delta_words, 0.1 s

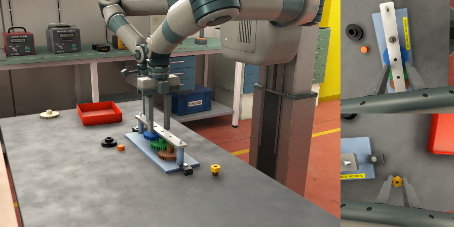R -88 459 1356, 0 100 0, -27 0 96, 27. L -37 404 1118, 0 100 -1, 89 1 46, 47. Base. Camera 1286, 0 30 95, 100 0 0

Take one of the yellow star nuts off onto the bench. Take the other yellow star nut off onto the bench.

R down 1 tipaway 0 open 16 L right 0 close 40 B500500500
